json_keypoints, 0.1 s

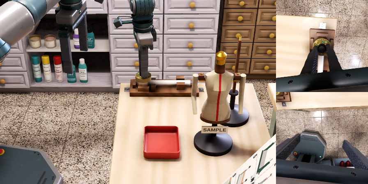R 503 -142 256, 0 0 -100, 0 -100 0, 128. L 657 102 82, 1 0 -100, -38 92 0, 25. Camera 958 -1268 924, -19 81 -55, 98 22 -2
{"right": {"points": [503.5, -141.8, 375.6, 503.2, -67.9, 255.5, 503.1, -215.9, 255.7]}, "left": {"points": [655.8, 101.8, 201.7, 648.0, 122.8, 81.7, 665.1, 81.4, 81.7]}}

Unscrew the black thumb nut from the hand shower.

{"right": {"points": [503.3, -141.9, 375.5, 503.2, -68.0, 255.5, 503.1, -216.0, 255.6]}, "left": {"points": [654.9, 101.8, 201.7, 646.3, 106.9, 81.7, 663.4, 96.0, 81.7]}}
